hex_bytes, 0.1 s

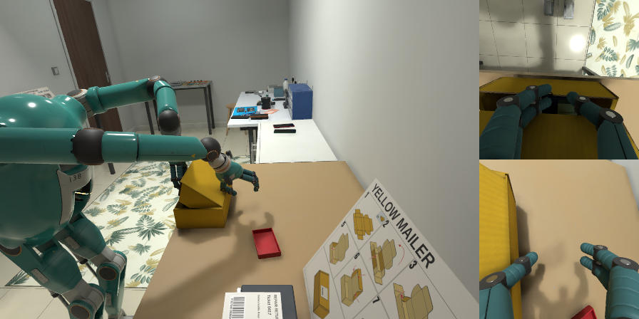R -18 477 846, 40 82 41, 92 -36 -16, 65, tips 0 -42 145, 12 40 147, -12 40 147. L -241 462 896, 5 100 -1, 8 0 100, 23, tips 0 21 146, 12 -19 147, -12 -19 146. Base. Camera 1357, -3 39 92, 100 7 0

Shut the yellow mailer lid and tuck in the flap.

8008008008008008006CE8008008008008008008008008008D88447CB7FC7C87FD9C580086A806800796800800777800800800800
